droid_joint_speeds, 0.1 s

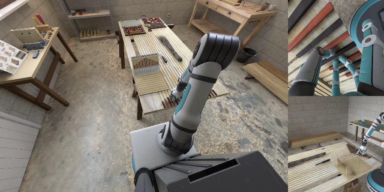R joints 35 28 125 -2 24 -122, 407 -247 766, 2 -3 -100, 2 100 -3, 19, tips 0 -17 146, 98 -32 140, 11 14 146, -10 14 146, -98 -32 141. Torso joints 604. Base. Head -15 56. Camera 10 167 1538, 54 -14 -83, -26 -97 0

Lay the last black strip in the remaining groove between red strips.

[0.00, -0.04, 0.00, 0.00, 0.04, 0.00, 0.89, 0.000, -0.011, 0.000, 0.000, 0.000, 0.000, 0.000, 0.000, 0.000, 0.000, 0.000, 0.000, 0.000, 0.000, 0.000, 0.000, 0.000, 0.000, 0.00, 0.00, 0.00]
